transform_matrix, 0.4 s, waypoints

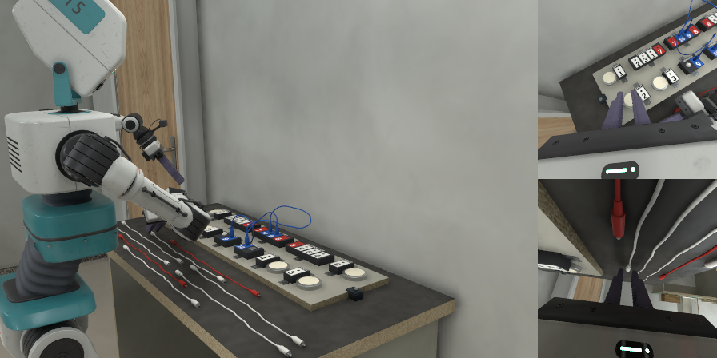R 377 313 29, 1 82 -58, -100 1 0, 19. L 501 338 180, 53 -23 -82, -39 -92 0, 19. Base. Camera -234 -1322 554, 55 81 -21, 82 -56 -3
right matrix: -0.006 -1.000 0.008 0.377 -0.575 0.009 0.818 0.313 -0.818 0.000 -0.575 0.029; gripper: 0.019
left matrix: 0.754 -0.395 0.525 0.501 -0.321 -0.919 -0.229 0.338 0.573 0.004 -0.819 0.180; gripper: 0.019
base: 0.000 0.000 0.000

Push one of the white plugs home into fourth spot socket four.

right matrix: -0.011 -1.000 0.013 0.377 -0.575 0.017 0.818 0.313 -0.818 0.001 -0.576 0.018; gripper: 0.000
left matrix: 0.754 -0.395 0.525 0.501 -0.322 -0.919 -0.230 0.338 0.573 0.004 -0.819 0.180
